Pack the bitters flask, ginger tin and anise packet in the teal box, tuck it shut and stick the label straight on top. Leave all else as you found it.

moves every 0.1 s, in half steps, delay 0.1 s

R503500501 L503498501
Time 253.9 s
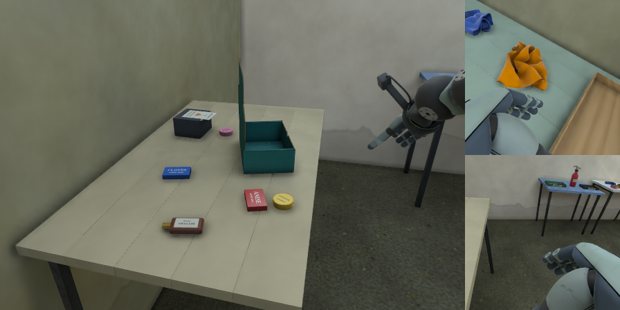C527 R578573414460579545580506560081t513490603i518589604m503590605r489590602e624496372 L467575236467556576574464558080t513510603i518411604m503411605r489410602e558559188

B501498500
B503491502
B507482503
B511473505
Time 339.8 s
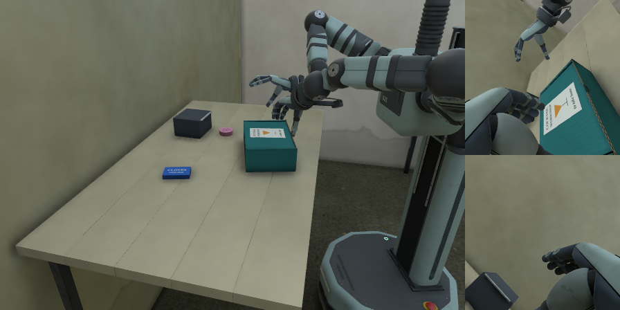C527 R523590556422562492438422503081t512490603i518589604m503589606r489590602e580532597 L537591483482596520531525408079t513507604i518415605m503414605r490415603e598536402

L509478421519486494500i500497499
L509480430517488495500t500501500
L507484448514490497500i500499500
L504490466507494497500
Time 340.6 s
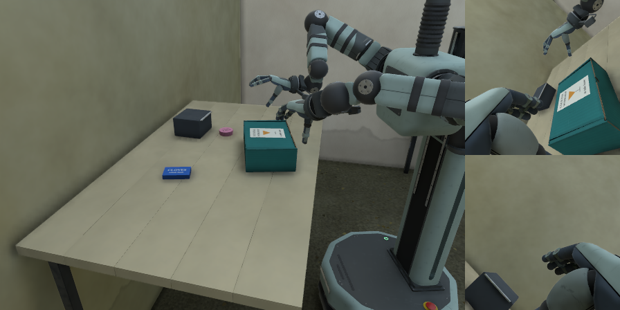C527 R523590556422562492438422503081t512490603i518589604m503589606r489590602e580532596 L539585464483593533542537417080t513510603i518411604m503411605r489410603e614547388

L503498501
hold
hold
hold
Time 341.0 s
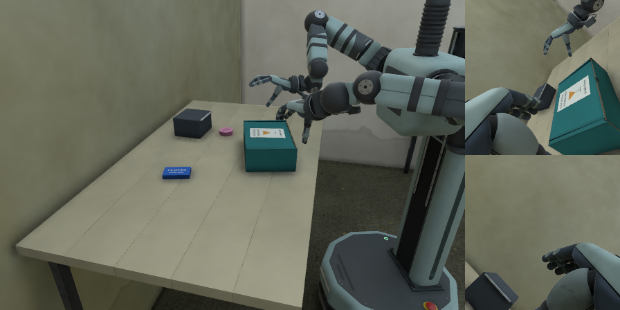C527 R523590556422562492438422503081t512490603i518589604m503589606r489590602e580532597 L539585464483593533542537417080t513510603i518411604m503411605r489410603e614547388

hold
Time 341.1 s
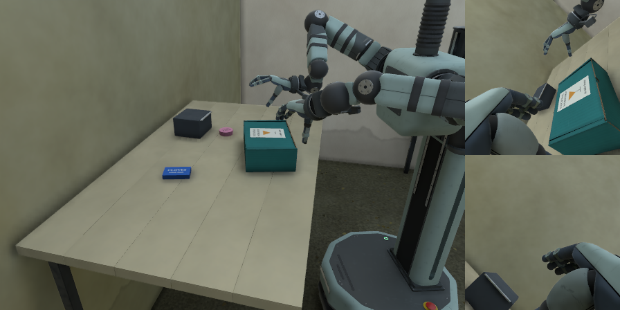C527 R523590556422562492438422503081t512490603i518589604m503589606r489590602e580532597 L539585464483593533542537417080t513510603i518411604m503411605r489410603e614547388

hold
hold
hold
hold
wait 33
done
